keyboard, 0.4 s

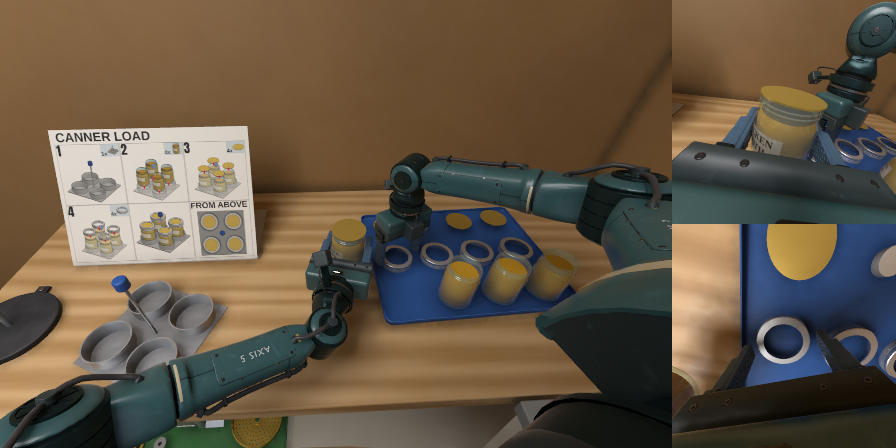R 141 508 496, 1 100 -1, 89 0 47, 86. L 27 428 451, 23 0 97, 97 0 -23, 67. Base. Head -27 40. Camera 540, 0 65 76, 100 0 0

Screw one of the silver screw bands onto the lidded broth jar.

R> a1 f13 L> x10
